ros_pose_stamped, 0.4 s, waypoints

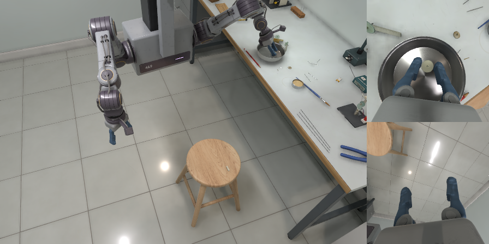R 434 -326 893, 3 1 -100, 50 -87 1, 72. L 183 584 814, 44 42 -79, 69 -72 0, 24. Base. Camera 1067 -378 1710, -56 27 -78, 42 91 1
right_pose: {position: {x: 0.4337, y: -0.3261, z: 0.8934}, orientation: {x: -0.966, y: -0.258, z: -0.014, w: 0.001}}
right_gripper: {position: 0.0720}
left_pose: {position: {x: 0.1831, y: 0.5838, z: 0.8144}, orientation: {x: -0.878, y: -0.354, z: -0.300, w: 0.118}}
left_gripper: {position: 0.0245}
base: {forward: 0.0000, left: 0.0000, turn_left: 0.000}

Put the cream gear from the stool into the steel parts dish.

right_pose: {position: {x: 0.4338, y: -0.3261, z: 0.8935}, orientation: {x: -0.966, y: -0.258, z: -0.014, w: 0.001}}
left_pose: {position: {x: 0.1831, y: 0.5835, z: 0.8119}, orientation: {x: -0.878, y: -0.354, z: -0.300, w: 0.118}}
left_gripper: {position: 0.0495}
base: {forward: -0.0001, left: -0.0002, turn_left: 0.000}
